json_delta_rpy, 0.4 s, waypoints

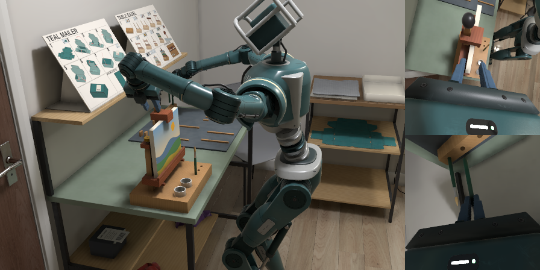R 679 -515 165, 75 -31 -58, 39 92 0, 8. L 381 358 366, 1 -58 -82, -100 0 -1, 32. Base. Camera -198 1585 835, 29 -87 -39, -95 -30 -3

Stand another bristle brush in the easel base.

{"right": {"position": {"x": -58.9, "y": 132.9, "z": 2.5}, "rotation": {"roll": 2.1, "pitch": 3.6, "yaw": 21.1}, "grip": 0.00}, "left": {"position": {"x": 0.0, "y": 0.1, "z": 0.0}}, "base": {"forward": 0.0, "left": -0.1, "turn_left": 0.0}}
